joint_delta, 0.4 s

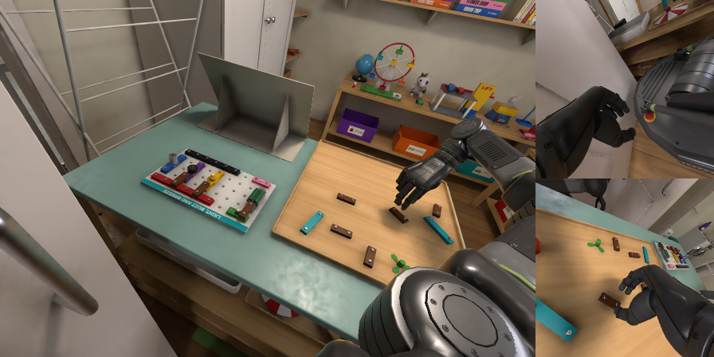R joints 97 111 -90 55 124 -109 -123, 133 -697 826, 0 -1 -100, 32 95 0, 31, tips 15 24 125, 24 70 126, 6 70 126, -10 40 66, -22 39 60. L joints -54 23 1 96 128 -27 -127, 23 255 439, 5 -16 -99, -84 53 -13, 31, tips 15 -23 124, 21 -70 126, 4 -70 125, -12 -71 122, -28 -73 109. Torso joints 161. Base. Head -45 34. Camera 150 -65 1246, 47 -58 -66, -69 -71 14

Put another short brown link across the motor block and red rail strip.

R516503438508516538480501t500500500i500501500m500500500r500500500l500500500 L500500500500500500500499t500500500i500500500m500500500r500500500l500499500 B500500500
